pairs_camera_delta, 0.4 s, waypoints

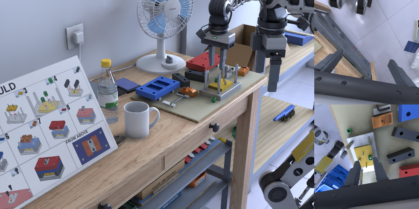R 215 -148 1670, 2 88 48, -79 -28 55, 31. L 274 -70 1172, 0 89 45, 5 45 -89, 110. Base. Camera 754, 0 -89 -46

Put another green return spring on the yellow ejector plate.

R: position x=-16 y=+44 z=-62 rotation rx=+12.1 ry=+4.5 rz=-8.2 grip=-1 | L: position x=+0 y=+0 z=+0 | base forward=+0 left=+0 turn_left=+0.0
